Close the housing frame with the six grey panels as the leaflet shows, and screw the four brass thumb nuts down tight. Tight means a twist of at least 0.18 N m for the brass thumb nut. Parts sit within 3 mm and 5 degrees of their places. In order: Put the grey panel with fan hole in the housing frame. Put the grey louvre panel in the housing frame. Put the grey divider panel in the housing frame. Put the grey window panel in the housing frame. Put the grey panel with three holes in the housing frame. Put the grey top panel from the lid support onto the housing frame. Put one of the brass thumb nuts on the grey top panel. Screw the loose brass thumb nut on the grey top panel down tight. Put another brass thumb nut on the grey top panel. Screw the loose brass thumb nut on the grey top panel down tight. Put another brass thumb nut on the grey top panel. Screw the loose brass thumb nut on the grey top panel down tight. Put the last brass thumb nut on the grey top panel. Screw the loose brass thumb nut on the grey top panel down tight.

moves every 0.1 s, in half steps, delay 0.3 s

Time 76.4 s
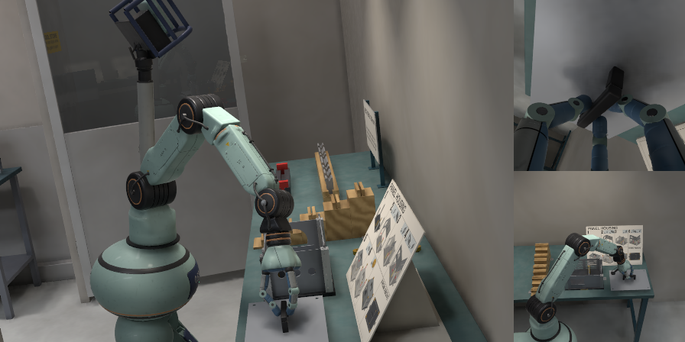C513 R491669620497591459600501494020t500481647i514509647m485509647e453560703

Rt500517492i492488494m508490494
R500498500m506489495
Rt500516492i494487494
hold
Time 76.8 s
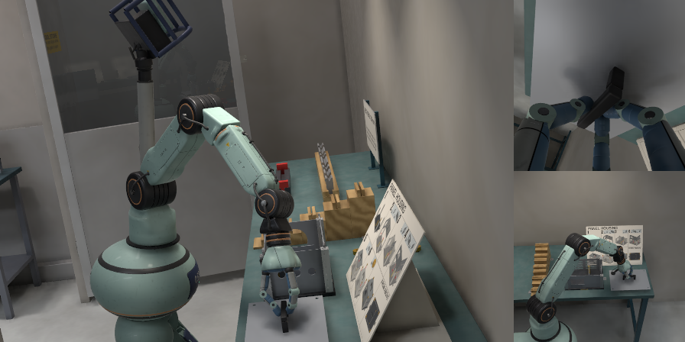C513 R491669620497591459600501494009t500483647i507508644m493508644e453561703

R500496500i495486494m505488495
R500480500
R500460500i489490492m510491492
R498438501
R500418500
R501408502
R500408504
